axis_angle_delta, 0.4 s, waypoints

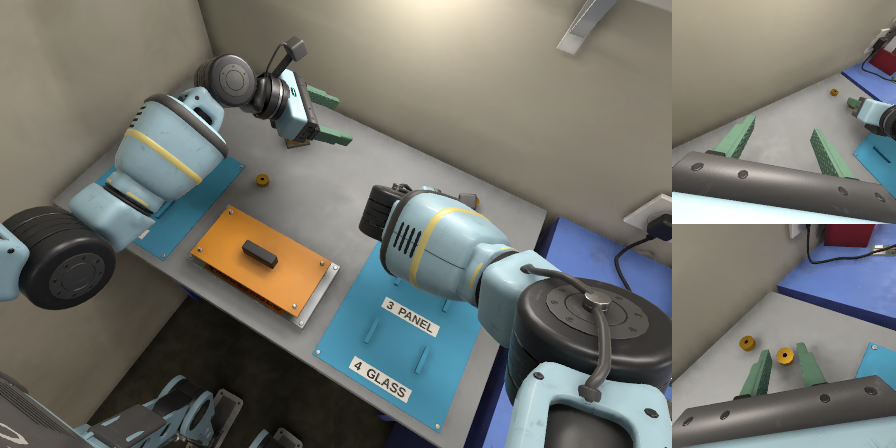R 574 -232 31, 56 -59 -58, -72 -69 1, 36. L 600 56 119, 59 -58 -56, -71 -71 0, 78. Base. Camera 183 -156 624, 42 19 -89, 50 -87 4

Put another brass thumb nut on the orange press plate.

right position: 0.3 -0.2 -0.8; rotation: 0.52 -0.25 0.81 0.2
left position: 0.0 0.0 0.0
